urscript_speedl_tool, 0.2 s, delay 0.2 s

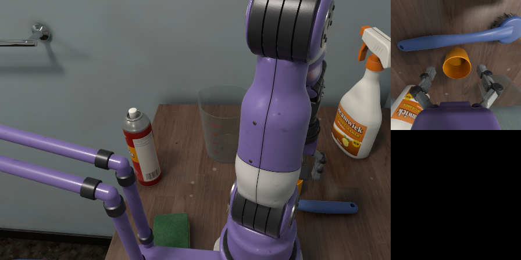R 150 506 420, 0 100 0, -99 0 13, 82. Camera 556, -5 66 75, 100 8 0

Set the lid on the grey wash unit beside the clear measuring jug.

speedl(in_tool([0.000, 0.001, 0.052, 0.00, 0.00, 0.00]), a=5)
rq_move(0)
